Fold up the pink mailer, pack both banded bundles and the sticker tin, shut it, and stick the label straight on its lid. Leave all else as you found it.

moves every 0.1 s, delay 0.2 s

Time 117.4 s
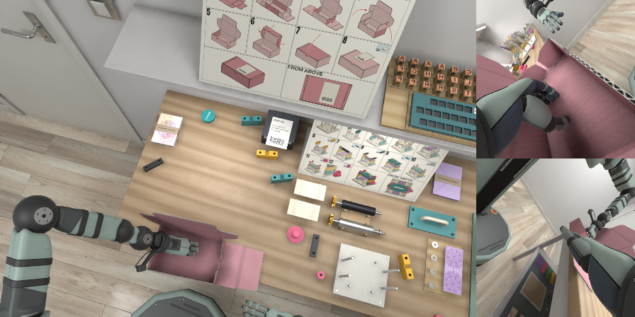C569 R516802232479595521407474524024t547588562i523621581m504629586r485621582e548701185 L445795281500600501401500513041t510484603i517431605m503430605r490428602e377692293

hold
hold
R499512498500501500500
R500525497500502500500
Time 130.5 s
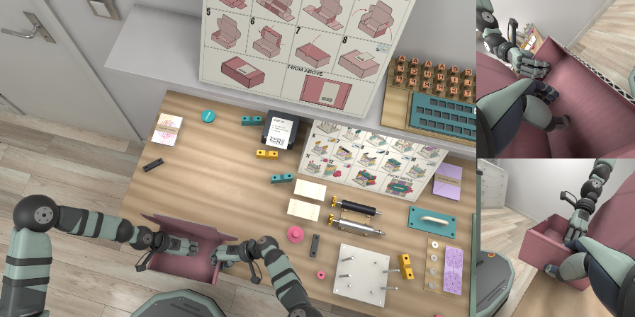C569 R478792271468589469408478531004t516533603i521549605m504550604r490551602e530706231 L445795281500600500401500513043t512485604i517429605m503429605r490428602e377692293

R513498529500502501500 L510504531500502500500
R513499530501503500500 L510504532500502500500
R512499530501503500500 L509504532500502500500
R508499521 L506504522
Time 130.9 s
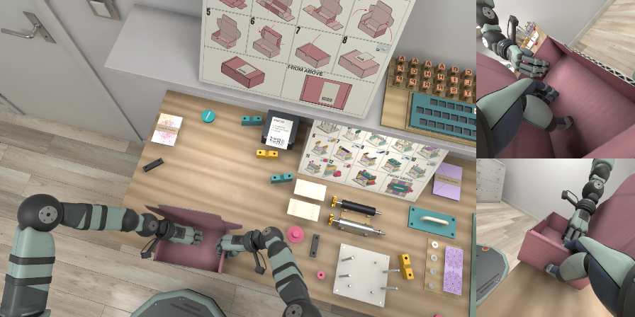C569 R483792282468590470408478533004t514532603i518548605m504550605r489551602e526710236 L450795293500600500401500514047t514488604i517429605m503429605r490428602e381693293

R503499509500502501500 L501503509
hold
hold
Rt504526487i499484493r501495498 B501500500
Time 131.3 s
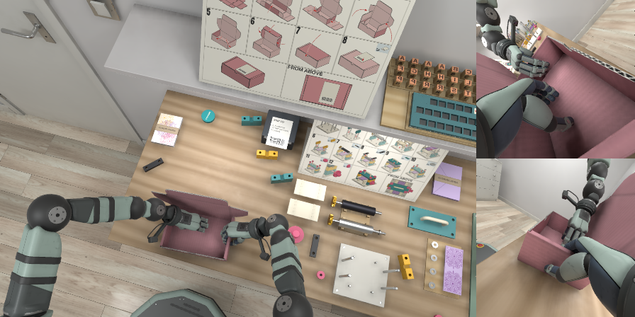C569 R486792289468590470409478534004t514532603i518548605m504550605r489552602e523712238 L453795300500600500401500516048t514489604i517429605m503429605r490428602e383694293

B507500500
L498504500 B516501500
B527502500
B536502500
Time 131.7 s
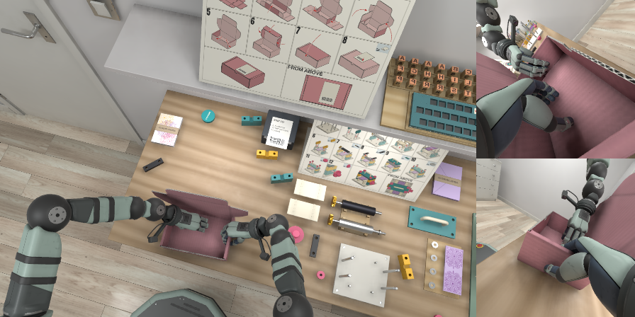C569 R486791290468590471409478534004t515532604i519548605m504550605r490551602e524713241 L453795302500600500401500516049t513490604i517429605m503429605r490428602e384695296

L498504502 B542502499
B546503499
Lm500499500 B548503499
B547503500
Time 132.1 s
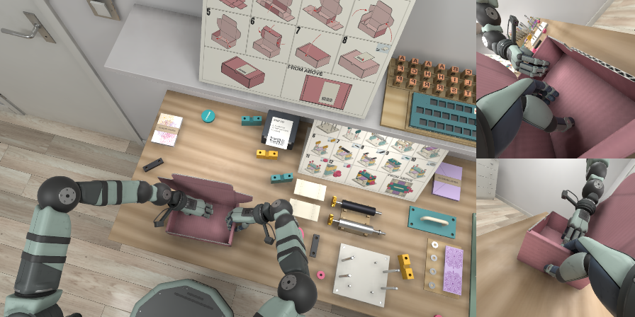C569 R491792305467590471409478534004t515532604i520548605m504550605r490551602e529713257 L458795317500600500401500516049t515491604i517429605m503429605r490428602e389695312

B545503500
B539502500
Rt504526486m500493496 B532502499
B522501499
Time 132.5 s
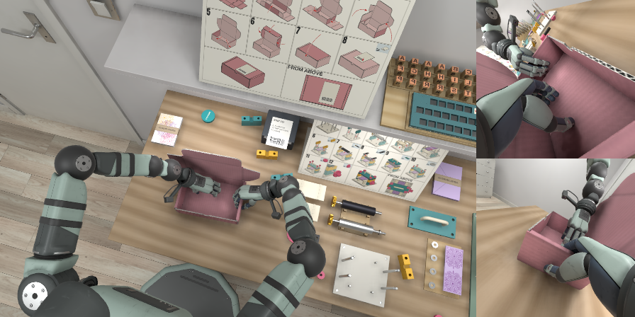C569 R497792324467590471409478534004t515532604i520548605m504550605r490551602e535712275 L464795336500600500401500516049t515491604i517429605m503429605r490428602e395694330

B512501500
hold
hold
hold
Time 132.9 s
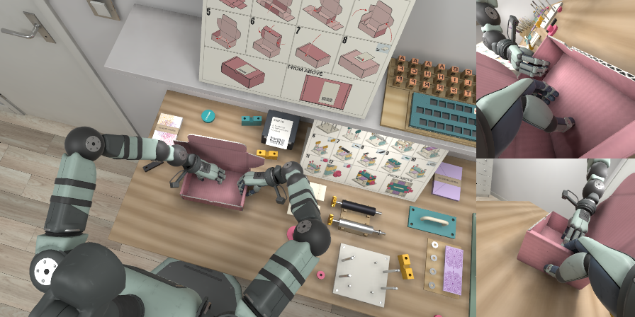C569 R500792332467590471409478534004t515532604i520548605m504550604r490551602e537712281 L467795344500600500401500516049t515491604i517429605m503429605r490428602e397694336

hold
hold
R500500500500500500500t504523489i497486494 L500500500
Rt504517494i498494497m500497498r500496499
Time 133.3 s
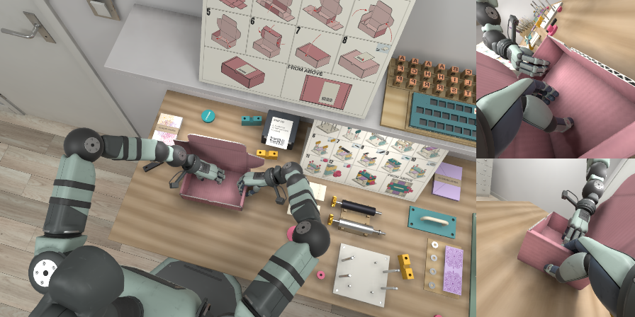C569 R500792331467590471409478535004t515532603i520548605m504550604r490551602e537712280 L467795343500600500401500516049t513490604i517429605m503428605r490428602e397695336

Rt500493503i499518501m499515501r500507501
Rt499461500i500547494m499540498r499528500
Rt498443490i501556487m499552491r498548493
Rt497447485i499542486m500546486r500550486
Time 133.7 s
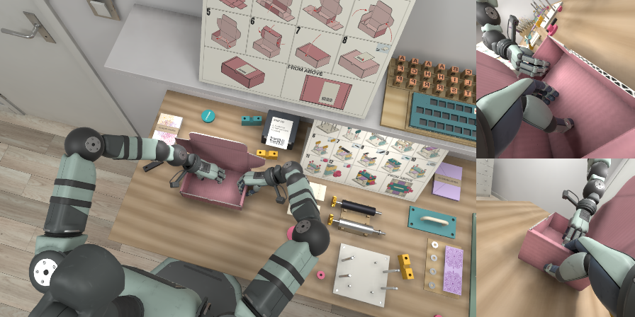C569 R500792332468590471409478534013t516530605i518556606m504556605r490554602e537712281 L467795344500600500401500516051t512492604i517429605m503428605r490428602e397694336

Rt497468485i499519490r501532488
Rt499486490i499509493r501515492
Ri500505496m500505497r500507495
R499497498501500500500t500499500i500499501m500499502r500499501 L499496499
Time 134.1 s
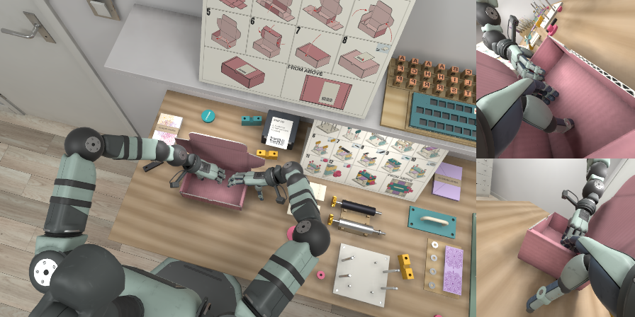C569 R500792332467590471409478535080t513473593i518606593m503608593r489606592e537712280 L467795343500600500401500516051t513492604i517429605m503428605r490428602e397694336

R499486498507499498500t500505504i500493506m500494505r500495504 L499477499t500505501i500496501m500496501r500496501
R499473497514498497500t499508507i500489509m500490508r500492506 L498456499t500513500i501489501m500488501r500491501
R499466496518498496500t500509507i500498502m500499501r500495504 L495446498t500517499i501484499m500483500r500483500
R500466495519498496500t500512506i500495502m500496501r500496503 L489449496t500514498
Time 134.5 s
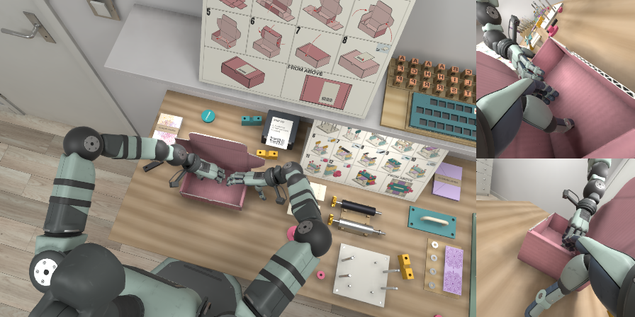C569 R500788332469592477408477532080t513473593i518605594m503606595r490605592e540705278 L467789344500600500401500516055t513494605i517426606m503427605r490426603e395687335

R503467495517499496500t500497497i500497501m500497501 L477457494500498500500i500492498m500492499
R509468493514501496500t500497498i500496503m500495504r500497502 L465465493500497500500
R520467489507506496500t500497499 L456469492500497500500e454479483
R530467485501512496500t500500501i500499501m500498502 L454471492500496500500
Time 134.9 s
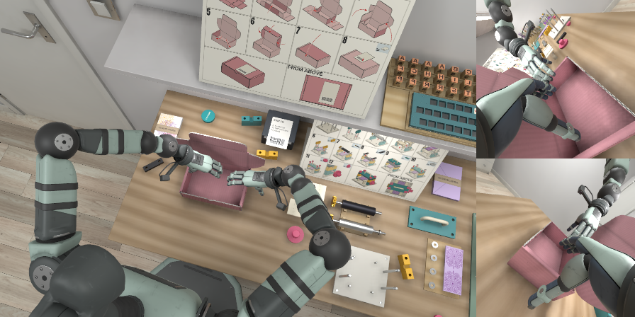C569 R501775331475597501406476525080t513480597i518599598m503601598r490600596e546691268 L460770342500600500401500514081t513510603i518412604m503411605r490411602e383673329

R536467481498515496500t500502501 L455468493500495500500
R537468478497514496500t500504502i500498501m500498501e513481457 L459465495500495500500
R536471473497515496500t500514505i500491503m500494501 L463462499499493501500
R533475467497516496500t500499500i500501500m500499500 L466459503499492501500
